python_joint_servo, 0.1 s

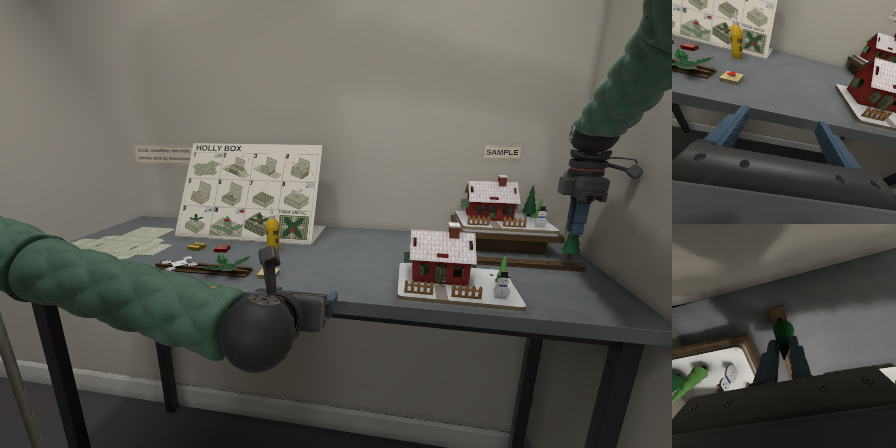R joints 66 56 -91 46 95 -64 79, 836 -791 103, 2 0 -100, -100 -1 -2, 16. L joints 29 4 -97 91 -46 -93 98, 519 -248 37, 97 1 -26, 1 -100 0, 92. Torso joints 931. Base. Camera -31 -415 334, 94 19 -28, 20 -98 0
right.servo_j([1.159, 0.971, -1.595, 0.809, 1.656, -1.115, 1.384])
right.gripper.move(0.016)
left.servo_j([0.514, 0.076, -1.701, 1.583, -0.806, -1.629, 1.716])
left.gripper.move(0.092)
torso.move(0.931)
base.move(0.000, 0.000, 0.000)

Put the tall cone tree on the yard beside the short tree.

right.servo_j([1.167, 1.072, -1.618, 1.043, 1.611, -1.041, 1.526])
right.gripper.move(0.011)
left.servo_j([0.515, 0.076, -1.701, 1.584, -0.805, -1.630, 1.715])
base.move(0.000, 0.000, 0.001)
